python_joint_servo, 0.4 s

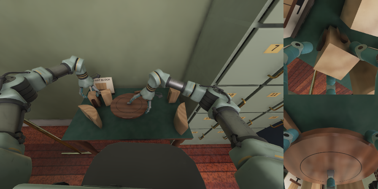R joints 74 17 -80 83 -123 90 63, 536 20 91, -2 35 -94, -89 42 18, 129, tips 0 -68 148, 59 37 147, -69 40 147. L joints 89 45 -98 63 -117 98 -117, 596 395 117, 0 0 -100, -26 -97 0, 71, tips 0 44 147, 37 -22 147, -38 -21 147. Torso joints 360. Base. Camera 109 3 616, 70 3 -71, 4 -100 0
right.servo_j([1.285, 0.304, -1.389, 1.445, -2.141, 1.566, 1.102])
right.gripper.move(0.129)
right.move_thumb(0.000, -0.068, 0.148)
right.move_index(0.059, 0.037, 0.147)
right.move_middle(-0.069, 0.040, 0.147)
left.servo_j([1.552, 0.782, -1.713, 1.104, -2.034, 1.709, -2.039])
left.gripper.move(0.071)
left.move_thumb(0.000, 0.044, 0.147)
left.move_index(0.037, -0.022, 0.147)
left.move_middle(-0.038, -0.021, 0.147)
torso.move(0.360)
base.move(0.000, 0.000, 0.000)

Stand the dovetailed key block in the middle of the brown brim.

right.servo_j([1.194, 0.349, -1.318, 1.456, -2.094, 1.467, 1.060])
right.gripper.move(0.113)
right.move_thumb(0.000, -0.056, 0.149)
right.move_index(0.045, 0.030, 0.150)
left.servo_j([1.549, 0.781, -1.712, 1.101, -2.033, 1.705, -2.040])
left.gripper.move(0.060)
left.move_thumb(0.000, 0.043, 0.147)
left.move_index(0.032, -0.018, 0.147)
left.move_middle(-0.030, -0.017, 0.147)
